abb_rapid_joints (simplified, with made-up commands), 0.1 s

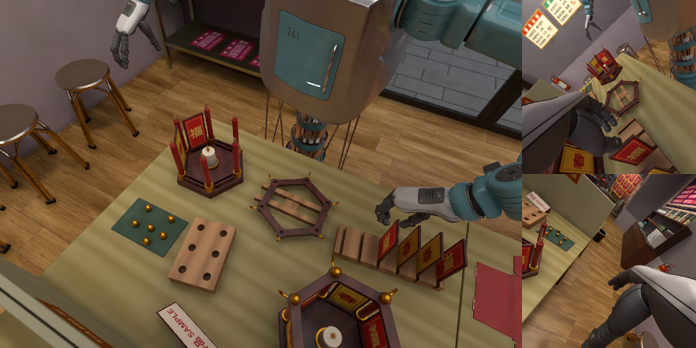R joints 19 104 -24 133 63 -47 53, 400 -380 1035, 0 0 -100, 100 0 0, 96, tips 15 -12 123, 24 105 124, 6 106 125. L joints 84 94 -94 105 124 -59 -73, 352 415 966, -1 -1 -100, -35 94 0, 19, tips 15 -30 125, 24 -64 126, 6 -63 125. Torso joints 342. Base. Camera 762 377 1500, -47 -38 -80, -66 75 3
T_ROB_R: MoveAbsJ [19.4,104.1,-24.2,132.8,63.2,-46.8,53.4], v10, fine, tool0;
T_ROB_R: g_MoveTo 96.0;
T_ROB_R: Set_thumb [15.1,-12.0,123.1];
T_ROB_R: Set_index [24.0,105.4,124.3];
T_ROB_R: Set_middle [6.2,106.3,125.3];
T_ROB_L: MoveAbsJ [84.0,93.9,-94.4,104.7,123.9,-59.1,-73.5], v10, fine, tool0;
T_ROB_L: g_MoveTo 18.9;
T_ROB_L: Set_thumb [14.6,-29.7,124.8];
T_ROB_L: Set_index [23.6,-63.8,125.7];
T_ROB_L: Set_middle [6.4,-63.4,125.4];
Set_torso [342.2];
Set_base [0.0,0.0,0.0];

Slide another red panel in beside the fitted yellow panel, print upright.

T_ROB_R: Set_index [24.1,105.5,124.3];
T_ROB_R: Set_middle [6.1,106.3,125.3];
T_ROB_L: MoveAbsJ [83.7,94.1,-94.1,101.9,124.7,-59.9,-75.6], v150, fine, tool0;
T_ROB_L: Set_thumb [14.6,-29.8,124.8];
T_ROB_L: Set_index [23.6,-64.5,125.7];
T_ROB_L: Set_middle [6.4,-63.3,125.4];
